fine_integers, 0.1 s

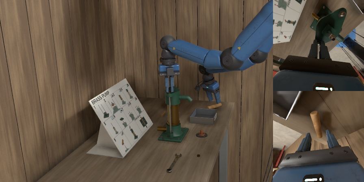R 462 -417 847, -20 -28 -94, 82 -57 0, 52. L 603 54 1042, 0 1 -100, -91 -42 0, 12. Base. Camera 141 1584 1497, 37 -89 -27, -93 -37 -6
46235,-41682,84722,26084,13711,-4638,5163,60258,5388,104151,-26431,16876,33,1234,0,0,0

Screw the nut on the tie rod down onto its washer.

46241,-41683,84717,26084,13711,-4639,5163,60282,5383,104115,-23468,20798,25,933,4,7,1
